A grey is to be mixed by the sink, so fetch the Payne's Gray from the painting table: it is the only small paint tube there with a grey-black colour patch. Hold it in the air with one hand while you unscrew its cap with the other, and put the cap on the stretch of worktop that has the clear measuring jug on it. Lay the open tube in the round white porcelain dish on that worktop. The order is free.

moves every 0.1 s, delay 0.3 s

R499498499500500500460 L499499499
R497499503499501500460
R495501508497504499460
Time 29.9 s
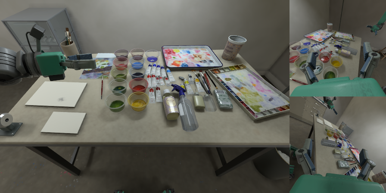C547 R608565298410507543538462584116e635479267 L462553341591514539541466415116e364495272

R491502516495507499500
R487504524492510498500
R484505529490512498460
R484506532489513498460e479491515
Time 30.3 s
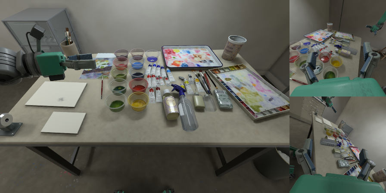C547 R606566303413509548542466584104e634479268 L462553341591514539541466415116e364495272

R484506532488514497467
R484506532488514497500
R484505531488514498500
R484506531488515498500
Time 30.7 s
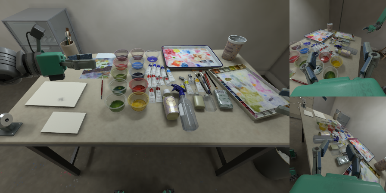C547 R600569315422519559555476580039e628476272 L462553341591514539541466415116e364495272

R485506530488515497500e468490515
R485506530488514497500e465490515
R485505530489514497500e464492513
R485505530489515497500e461492512
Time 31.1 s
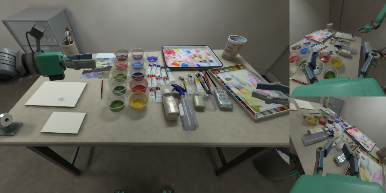C547 R593572329436533570570488570031e617471277 L462553341591514539541466415116e364495272

R486505529488515497500e459493512
R486506529488514498500e459495511
R486506530489514498500
R485505530489514498500
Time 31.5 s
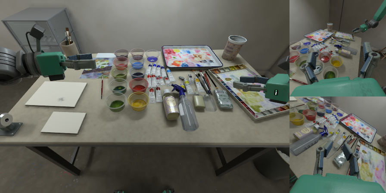C547 R586576344456551574585497553031e598467284 L462553341591514539541466415116e364495272

R485505530488514497500
R486505529488514497500
R486506530489514498500
R485506530489514498500
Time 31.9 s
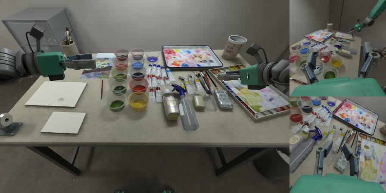C547 R580579356471563572593502536031e585466286 L462553341591514539541466415116e364495272

R485507532488514498500
R485509533488514498500
R487515535490513498500
R489524537491511498500
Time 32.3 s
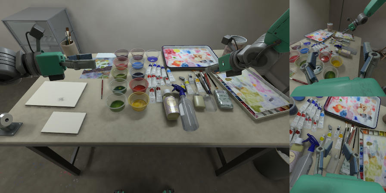C547 R574582370488576564599503515031e574468290 L462553341591514539541466415116e364495272

R493530534493508498500
R498532528497505499500
R501528519
R502520511500500500500
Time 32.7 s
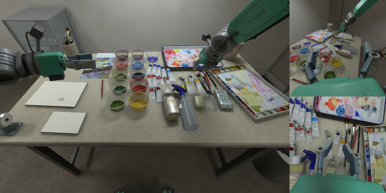C547 R567591387501586552600501497031e574479300 L462553341591514539541466415116e364495272

R502510505
R502503501
hold
hold
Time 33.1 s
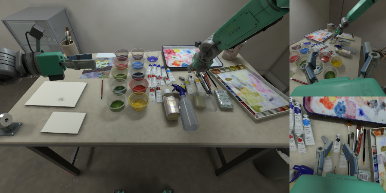C547 R567602394503587549600500493031e574493308 L462553341591514539541466415116e364495272

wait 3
R501498498
R502497498
hold
hold
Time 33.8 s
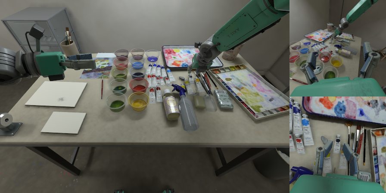C547 R567603395503587550600500494031e574494309 L462553341591514538541466415116e364495272

hold
R501504502500499500500
R502510505500497500500
R503514508500496500500
R503515509501496500500
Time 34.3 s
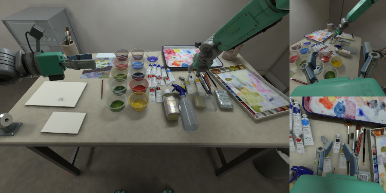C547 R568602394503587550600500494031e574493309 L462553341591514538541466415116e364495272

R502514508501497500500
R502511506500498500500
R501510505
R500509505501499500500
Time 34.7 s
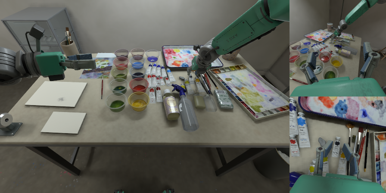C547 R568608398501587550600500499031e577500312 L462553341591514539541466415116e364495272

R500509505
R501507504
R501503501
R501500500
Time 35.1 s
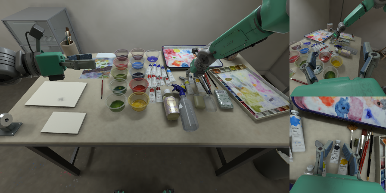C547 R568614401500587550600500501031e579506314 L462553341591514539541466415116e364495272

hold
R501499498500500500481
hold
hold
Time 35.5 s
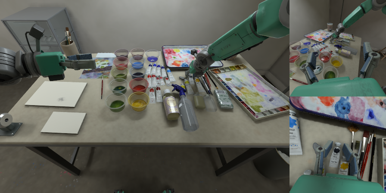C547 R568616403500586550600500501031e579509315 L462553341591514538541466415116e364495272

hold
hold
hold
hold
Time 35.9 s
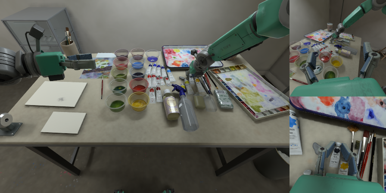C547 R568616402500586550600499501018e579509315 L462553341591514538541466415116e364495272

hold
R500492499 L503497499498498501460
R500484498 L505497500496497501460
R501474496 L508496501493495502460
R501467495 L510496501490492503500
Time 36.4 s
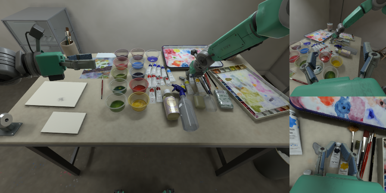C547 R568616402500587550600499501018e579509315 L462553341591514539541465416116e364495272

R498463494499500501500 L512495502488491504500
R495463492 L512495502487490505460
R491464490499499502500 L513495502487490505460
R486466487499498503500 L513495501487490505460
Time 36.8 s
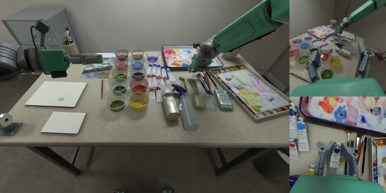C547 R568604401500586550600500501018e581501312 L466552342586523545550457425087e365493271

R481468483499498504500 L513495501487490505460
R475470480498497505500 L512495502487490504500
R470472479497497506500 L511495502487489504465
R469474478497497506500e503485489 L511496502487490505500
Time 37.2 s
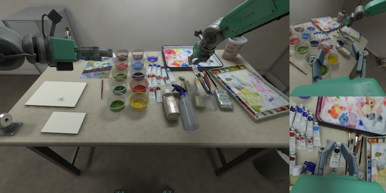C547 R563589397496587549600503503018e584490306 L471550343577538551563448443074e374482272

R469474477497497506500e502486489 L512495502487490505500
R467474477497497507500e504488490 L511495502486490504500
R467474477497497507500 L511495502487490504500
R468475478498496506500 L511495502487490504500
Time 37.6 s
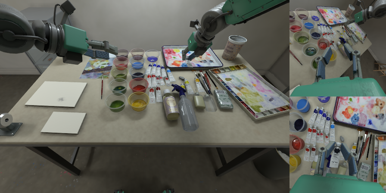C547 R550578387487588546599512507018e585481300 L475549345566554552574443465036e390468270

R469475477497496506500e510496494 L512495501487490505500
R468474477497497506500e511497495 L512495501487490505500
R468474478498497507500e506496495 L512495502487490505500e515500509
R469475478498497507500 L511495502487490504500e510505513
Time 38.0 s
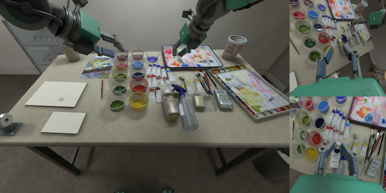C547 R534566376475588540597522512018e588474294 L481547346553570548582443492030e405460269

R471478480497497505500 L509496502488491504500e509506513
R476480483497497504500e507503501 L509495501490492503500e507507513
R482486487498498504500e509505504 L507496500493494502500e504507512
R489491492499499503500e505504503 L505497500495497501500
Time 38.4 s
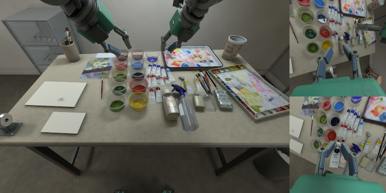C547 R521556368466587537594531514018e589471291 L485546348542581541585449513031e410460271

R495494495 L502498499497499501500
hold
hold
R500499499
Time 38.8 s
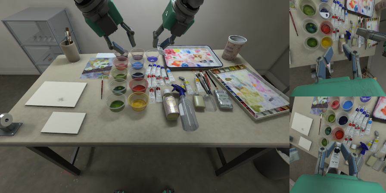C547 R514551364462586534592535516018e591471290 L488545348537586535585454525031e412462275

hold
hold
R499499499 L500498499
L500497499
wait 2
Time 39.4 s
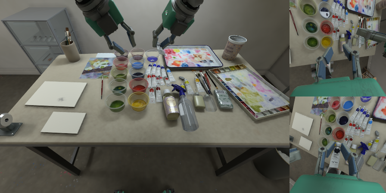C547 R514551364462586534592535516018e591471290 L488545348537586535585454525031e412462275

hold
B500501501
B499506504
B498512508
B498519511
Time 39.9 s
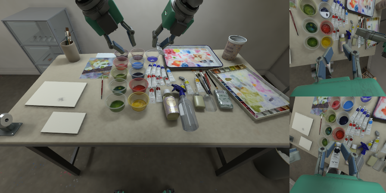C547 R514551364462586534592535516018e591471290 L488545348537586535585454525030e412462275

B497525515
L494499499 B496531520
B495536524
B494541527
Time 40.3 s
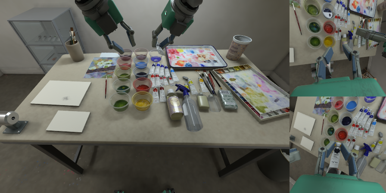C547 R513551364461586534592536516018e588471290 L487544348536586535585454525031e410462275

B493545529
B492549532
B491554536
B491559539
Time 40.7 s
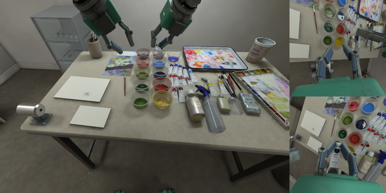C547 R513551364462586534592535516018e585471291 L486545348537586535585454525031e406462273

B491562541
B490565542
B489567544
B488569545
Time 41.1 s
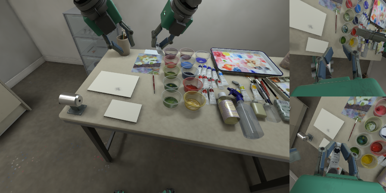C547 R513551364461586534592535516018e584471291 L487545348537586535585454525031e405462273

B488570546
B488571547
B488571547
B488571547
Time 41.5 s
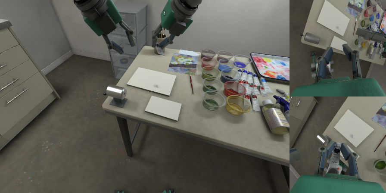C547 R514551363462586534592535516018e590471290 L487545348537586535585454525031e411462275

B489570546
B489569545
B489566544
B490564542
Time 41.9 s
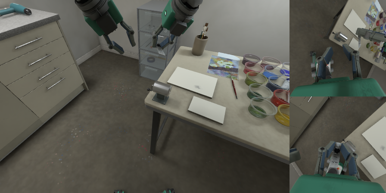C547 R514551364462586533592535516018e590471290 L488545348537586535585454525031e412462275

B490561540
B491558538
B491554536
B492550533
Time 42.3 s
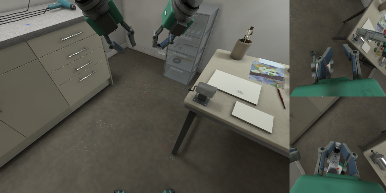C547 R514551364462586534592535516018e591471290 L488545348537586535585453524031e412462275

B493545530
B495540526
B495534522
B496529519
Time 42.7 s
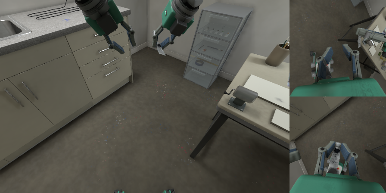C547 R515551364462586534592535516018e592471290 L488545348537586535585453524031e413462275

B497523516
B498517512
B498511507
B499505503
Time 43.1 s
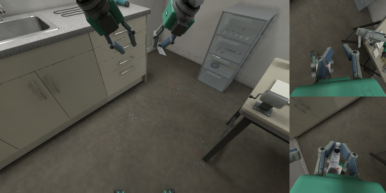C547 R515551364462586534592535516018e593471290 L489545348537586535585453524031e414462275

B502503502
B506504505
B511508509
B516513514
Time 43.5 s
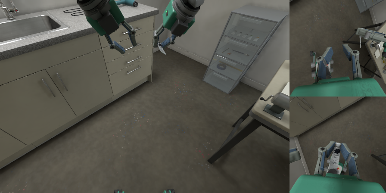C547 R515551364462586534592535516017e593471290 L489545348537586535585453524031e414462276

R495499500 B521517518
B526520522
B530523526
B534527529
